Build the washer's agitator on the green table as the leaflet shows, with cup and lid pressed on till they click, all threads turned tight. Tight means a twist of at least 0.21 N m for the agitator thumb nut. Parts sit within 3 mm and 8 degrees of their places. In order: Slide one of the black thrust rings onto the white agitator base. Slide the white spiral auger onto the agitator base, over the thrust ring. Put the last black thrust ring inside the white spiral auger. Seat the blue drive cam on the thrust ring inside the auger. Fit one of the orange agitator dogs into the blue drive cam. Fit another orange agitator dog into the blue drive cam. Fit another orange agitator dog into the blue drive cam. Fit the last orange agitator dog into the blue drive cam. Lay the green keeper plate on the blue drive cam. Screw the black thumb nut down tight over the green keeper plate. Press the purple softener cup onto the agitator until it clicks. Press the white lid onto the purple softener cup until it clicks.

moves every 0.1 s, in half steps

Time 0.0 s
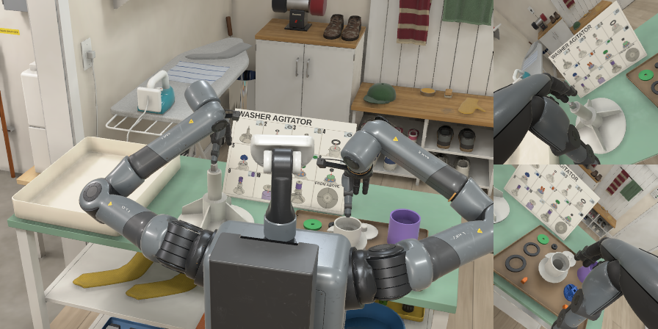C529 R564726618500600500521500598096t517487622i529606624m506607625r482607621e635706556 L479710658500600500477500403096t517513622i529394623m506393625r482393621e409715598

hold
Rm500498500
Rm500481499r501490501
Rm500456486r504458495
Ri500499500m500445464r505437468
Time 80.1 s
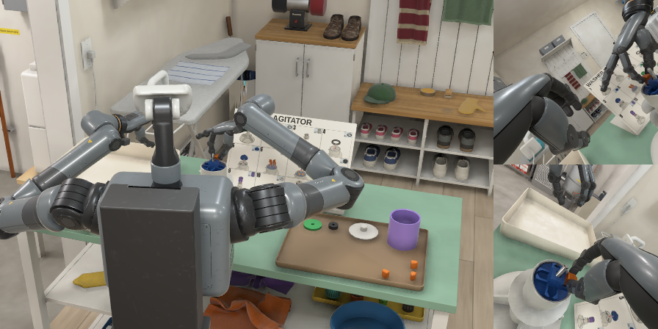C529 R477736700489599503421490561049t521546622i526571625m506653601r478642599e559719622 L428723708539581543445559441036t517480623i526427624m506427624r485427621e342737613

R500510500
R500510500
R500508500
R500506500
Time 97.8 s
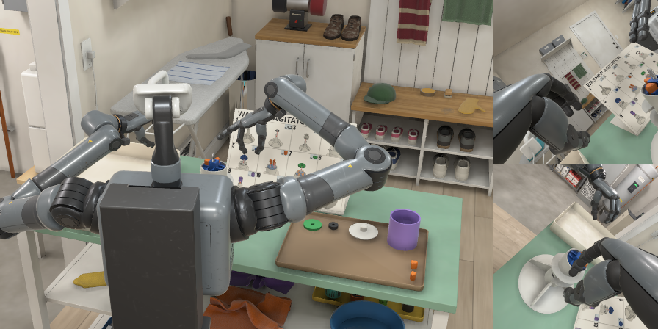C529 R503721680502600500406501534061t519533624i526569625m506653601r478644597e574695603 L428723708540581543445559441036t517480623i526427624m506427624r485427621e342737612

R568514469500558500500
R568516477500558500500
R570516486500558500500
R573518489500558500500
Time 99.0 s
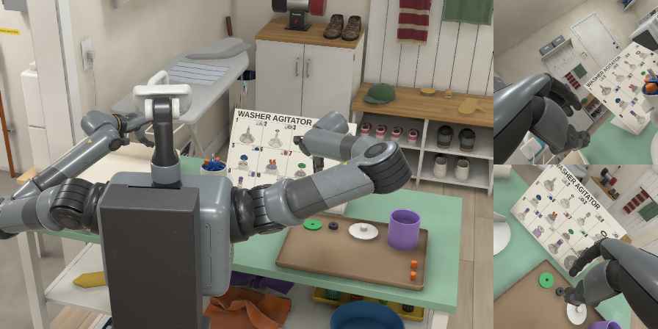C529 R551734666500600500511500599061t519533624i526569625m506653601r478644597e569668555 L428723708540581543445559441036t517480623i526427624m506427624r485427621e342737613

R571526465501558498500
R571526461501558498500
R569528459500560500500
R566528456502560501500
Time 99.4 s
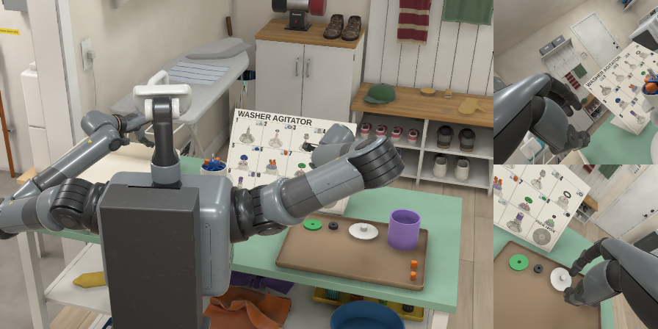C529 R566740658500600500553500585061t519533624i526569625m506653601r478644597e564662550 L428723708540581543445559441036t517480623i526427624m506427624r485427621e342737613

R562528455502558501500
R561530452500558500500
R559530452501560498500
R555530451501560498500
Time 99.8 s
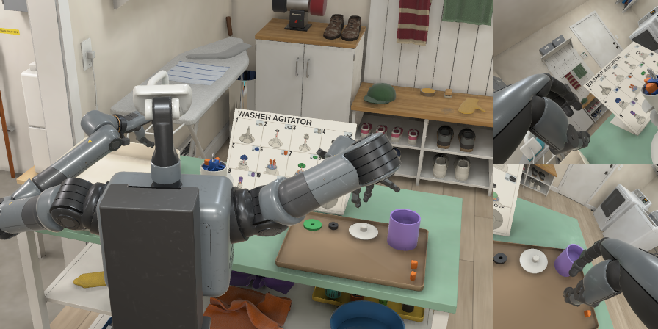C529 R580746648501600501584499554061t519533624i526569625m506653601r478644597e562660550 L428723708540581543445559441036t517480623i526427624m506427624r485427621e342737613

R553532450500560500500
R549534449500560500500
R547536448500558500500
R545534454501558498500
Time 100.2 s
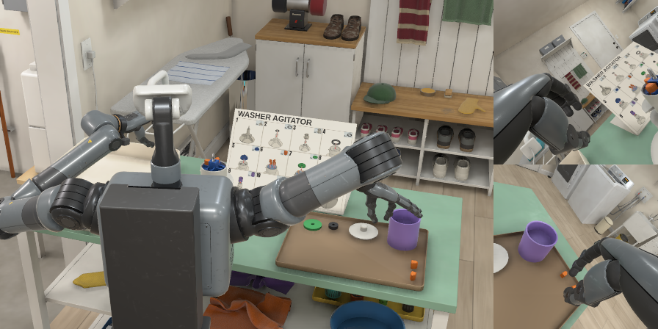C529 R590753637501600501599499513061t519533624i526569625m506653601r478644597e563661552 L428723708540581543445559441036t517480623i526427624m506427624r485427621e342737613

R548536459499560498500
R553538465500558500500
R558540468500558500500
R558542470500558500500
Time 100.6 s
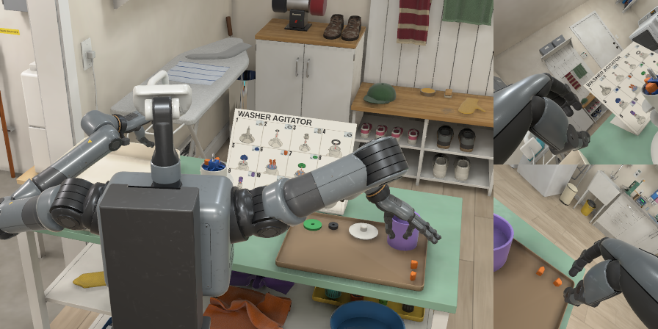C529 R602761628502600500595498469061t519533624i526569625m506653601r478644597e569667558 L428723708540581543445559441036t517480623i526427624m506427624r485427621e342737613

R555546471498558499500
R546548477498554499500
R531544484501544498500
R517528490501526498500
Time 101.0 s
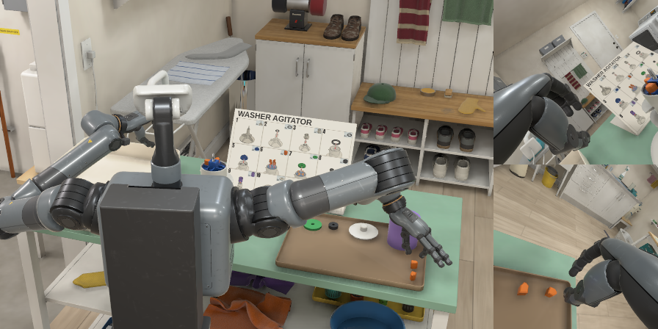C529 R612772623502600499575498434061t519533624i526569625m506653601r478644597e575676564 L428723708539581543445559441036t517480623i526427624m506427624r485427621e342737612

hold
hold
R498498499
R500502500500500500500t499495501
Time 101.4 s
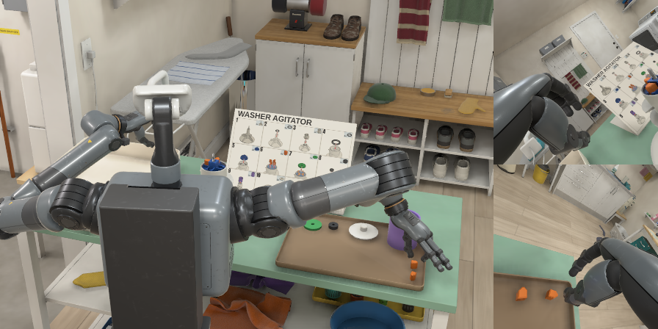C529 R612773623502600499573498432061t519533624i526569625m506653601r478644597e576677565 L428723708540581543445559441036t517480623i526427624m506427624r485427621e342737613

R499518504
R495534505499502502500t499495500
R495544505t499496500
R497546505
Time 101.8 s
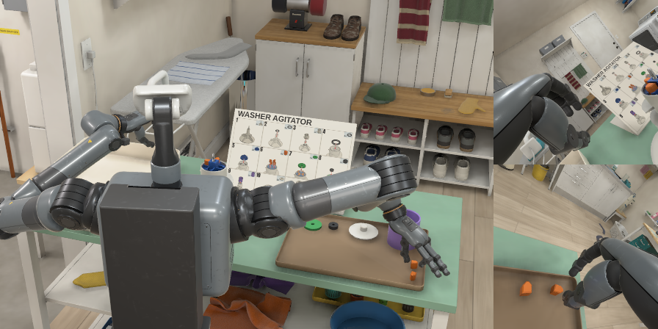C529 R612779624501600499572498431066t518528625i526569625m506653601r478644597e577681567 L428723708540581543445559441036t517480623i526427624m506427624r485427621e342737613

R498542501t500499500
R498536499
R500526500
R500518500
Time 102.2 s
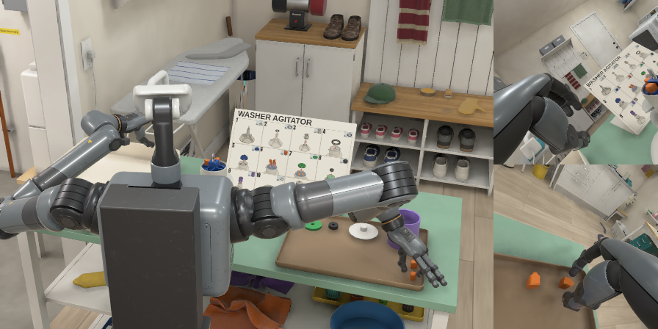C529 R611787624501600499572498431068t518527625i526569625m506653601r478644597e579686569 L428723708539581543445559441036t517480623i526427624m506427624r485427621e342737613

R500510500
hold
hold
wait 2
Rt499495500i500497500
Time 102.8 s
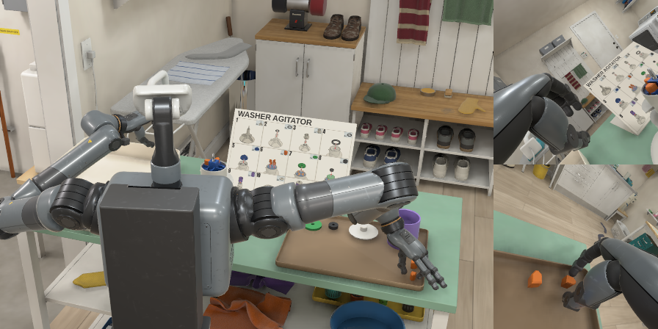C529 R611788624501600499572498431068t518527625i526569625m506653601r478644597e579687570 L428723708540581543445559441036t517480623i526427624m506427624r485427621e342737613

Ri499494498
Rt500502500i499494499
Rt502511499i499494498
Ri500494498
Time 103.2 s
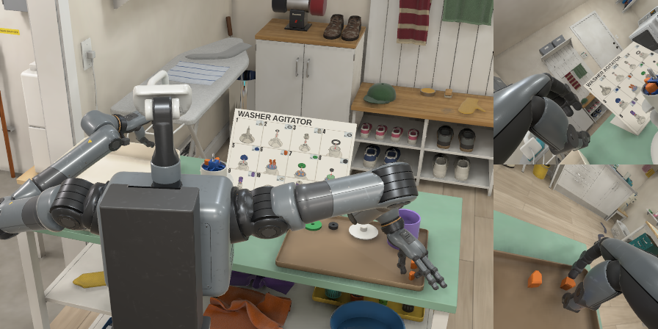C529 R611788624501600499572498431064t518527625i525563624m506653601r478644597e579687570 L428723708540581543445559441036t517480623i526427624m506427624r485427621e342737613

Rt502511498i500494498
Rt501508498i500495498
Rt502511498i500494498
Rt502511498
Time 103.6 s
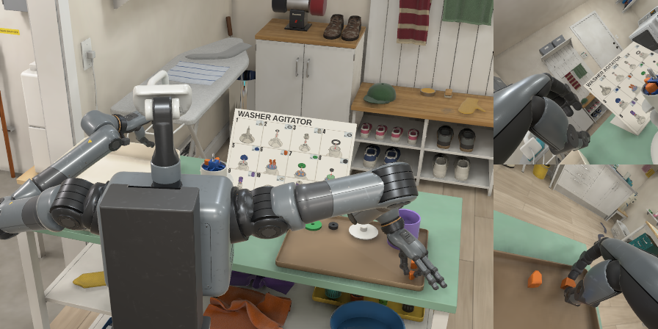C529 R611788624501600499572498431055t519535624i525560622m506653601r478644597e579687570 L428723708540581543445559441036t517480623i526427624m506427624r485427621e342737613

Rt502511498
Rt502511498
hold
R500498500t502511497
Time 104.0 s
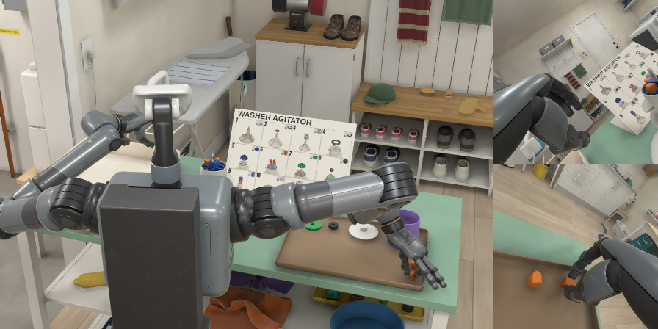C529 R611788624502600499572498431054t519536625i525561623m506653601r478644597e579687570 L428723708540581543445559441036t517480623i526427624m506427624r485427621e342737613

R500484500
R498466501
R486444507500492500500
R474430514500482500500
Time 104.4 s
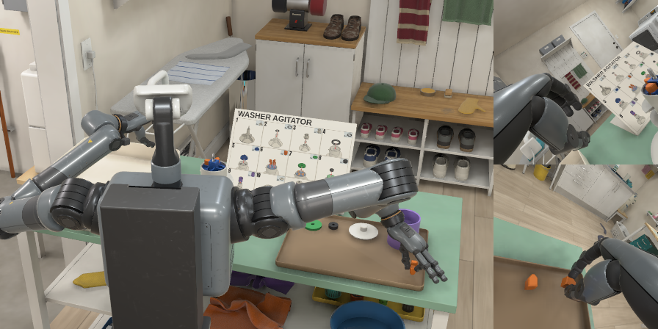C529 R610781625502600499574498433054t519537624i525562623m506653601r478644597e578683568 L429723708539581543445559441036t517480623i526427624m506427624r485427621e342737613

R453426522500474500500
R433430534500470500500
R422438543499468502500
R422446551499466502500
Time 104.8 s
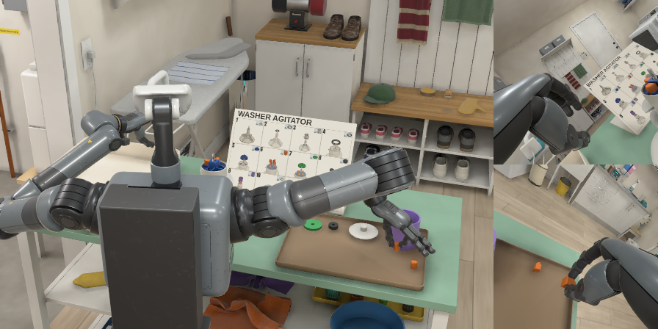C529 R597766631502600499586498450053t519537624i525562623m506653601r478644597e575675564 L428723708540581543445559441036t517480623i526427624m506427624r485427621e342737613

R425450563500466500500
R429454570500466500500
R429460572499468502500
R425464571499468502500
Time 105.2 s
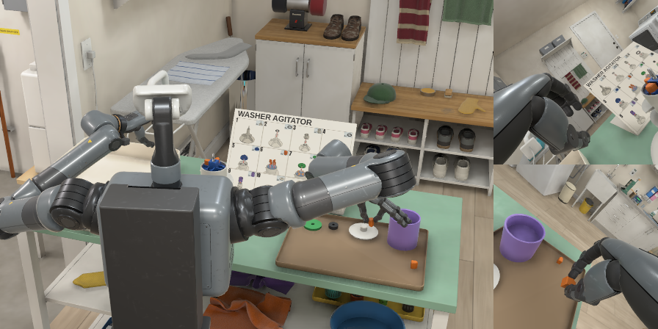C529 R581756646502600500596498473053t519537624i525562623m506653601r478644597e577680568 L428723708539581543445559441036t517480623i526427624m506427624r485427621e342737613

R420466567499470502500
R417468563500470500500
R414470560500470500500
R409472554499470502500
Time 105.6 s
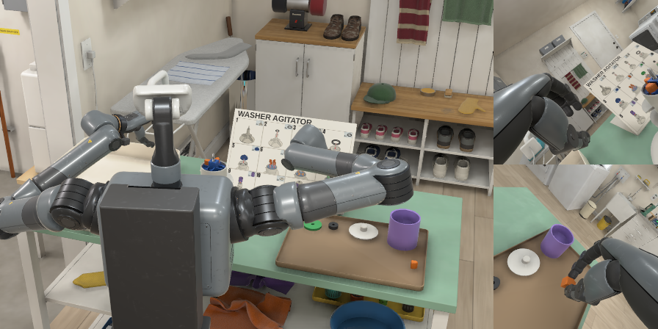C529 R563748660502600500600498496053t519537624i525562623m506653601r478644597e580692580 L428723708539581543445559441036t517480623i526427624m506427624r485427621e342737613

R406472549501470502500e494542567
R403474544502470501500e488526569
R401474537500470500500e481504570
R400474533500470500500e475488568
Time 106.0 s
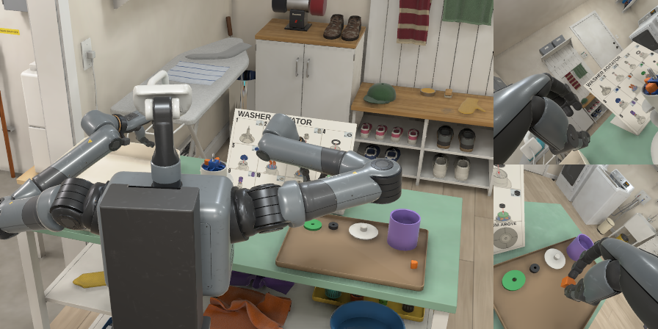C529 R543742669502600500598498519053t519537624i525562623m506653601r478644597e577698596 L428723708539581543445559441036t517480623i526427624m506427624r485427621e342737613

R395474530501470502500e470476566
R394476523501470502500e467468561
R394476517499468502500e464458557
R394474515499466502500e459452553
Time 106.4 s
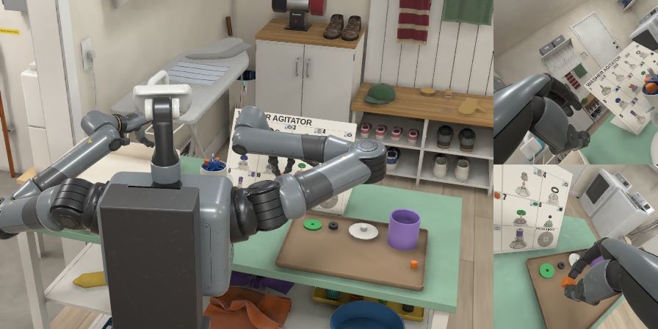C529 R520737675502600501591498541053t519537624i525562623m506653601r478644597e570691610 L428723708539581543445559441036t517480623i526427624m506427624r485427621e342737613

R396474524501466502500e453448550
R400476533502466501500e447458552
R400478541500466500500e446478556
R403478546499468502500e444492555
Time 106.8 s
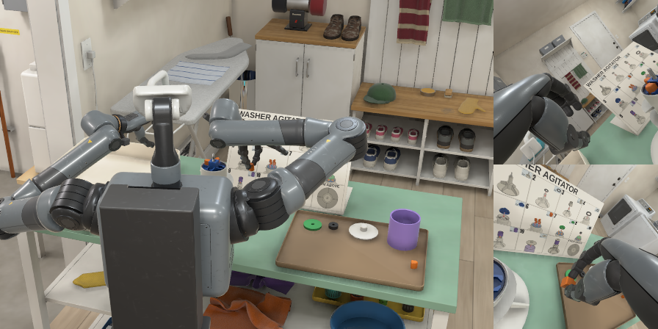C529 R498732681502600501578498563053t519537624i525562623m506653601r478644597e558683622 L428723708539581543445559441036t517480623i526427624m506427624r485427621e342737613

R409482546501470502500e445498549
R418486542502472501500e450496540
R433492534502476501500
R452498524501484502500
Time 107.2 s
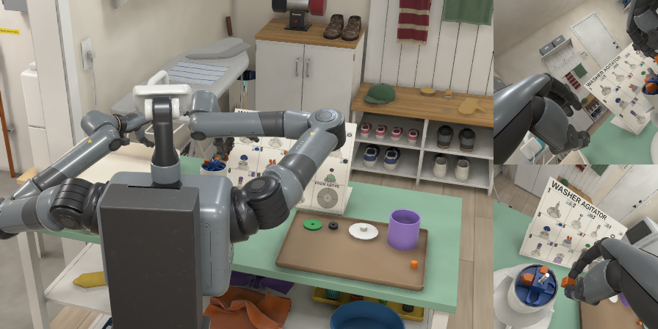C529 R480729690501600501563498578053t519537624i525562623m506653601r478644597e547682631 L428723708539581543445559441036t517480623i526427624m506427624r485427621e342737613

R476500512501492502500
R495500505
hold
hold
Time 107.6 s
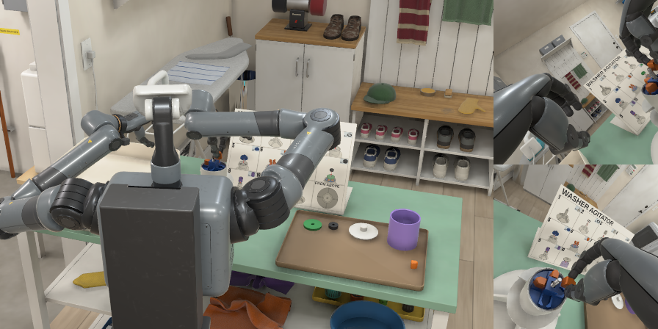C529 R477729692501600502560498580053t519537624i525562623m506653601r478644597e545682633 L428723708539581543445559441036t517480623i526427624m506427624r485427621e342737613

hold
hold
R508500502481502516500
R512500501467504529500
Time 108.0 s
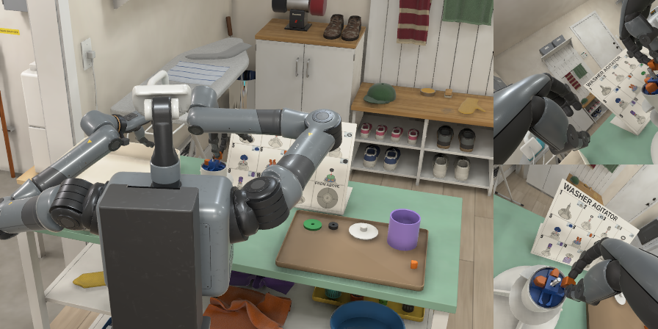C529 R477729692493600493561510579053t519537624i525562623m506653601r478644597e546683632 L428723708540581543445559441036t517480623i526427624m506427624r485427621e342737613

R510502501476502520500
R504508501
R500518500
R498524499500500500500
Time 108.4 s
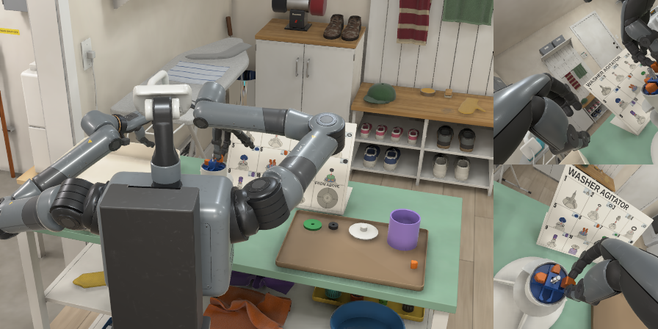C529 R478732692487598486560519577053t519537624i525562623m506653601r478644597e548685632 L428723708540581543445559441036t517480623i526427624m506427624r485427621e342737613

R500522500
R500520500
R501516498
R501512498
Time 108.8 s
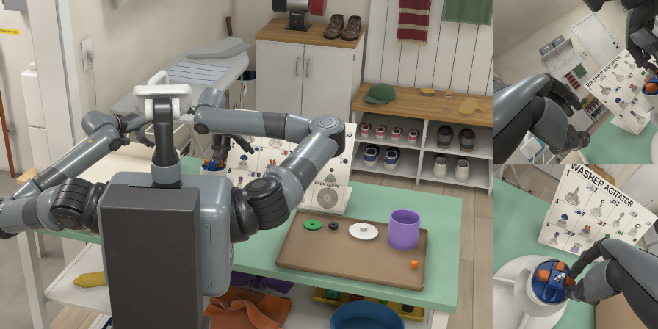C529 R478736692487598486560519577053t519537624i525562623m506653601r478644597e548687632 L428723708539581543445559441036t517480623i526427624m506427624r485427621e342737613

R500508500
R500508500
R500508500
R500506500
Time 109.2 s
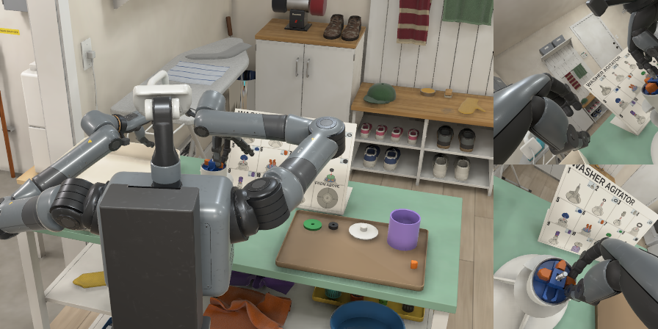C529 R478738692487598486560519577053t519537624i525562623m506653601r478644597e548688632 L428723708539581543445559441036t517480623i526427624m506427624r485427621e342737613

R500504500
hold
hold
Rt499493501i500503500
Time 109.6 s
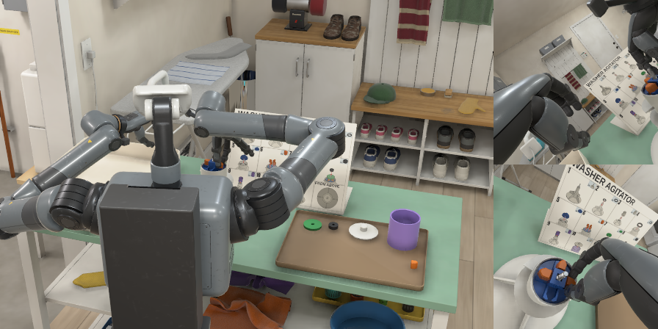C529 R478738692487598486560519577054t519537624i525562623m506653601r478644597e548688632 L428723708540581543445559441036t517480623i526427624m506427624r485427621e342737613

hold
Rt499494500
Rt499496500i500503500
Rt499496500i500505501
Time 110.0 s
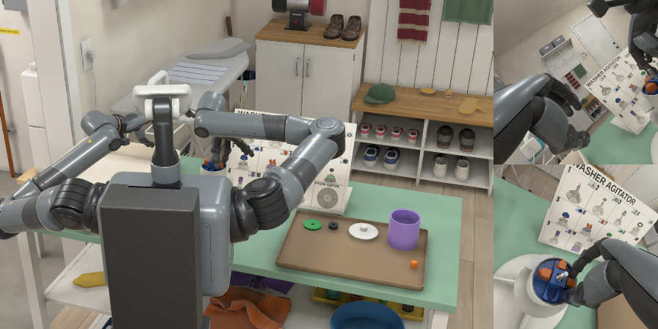C529 R478738692487598486560519577063t518530625i525566623m506653601r478644597e549688632 L428723708540581543445559441036t517480623i526427624m506427624r485427621e342737613

hold
Rt500497500i500502501
Rt500497500i500501501
hold
Rt500498500
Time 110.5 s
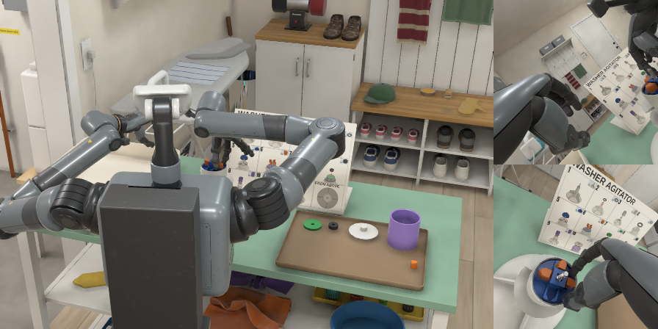C529 R478738692487598486560519577069t517525625i526570625m506653601r478644597e549688632 L428723708540581543445559441036t517480623i526427624m506427624r485427621e342737613

Rt500498500
Rt500498500
R500498500t501505499
R500484500
R500470500
R500464500t500503499
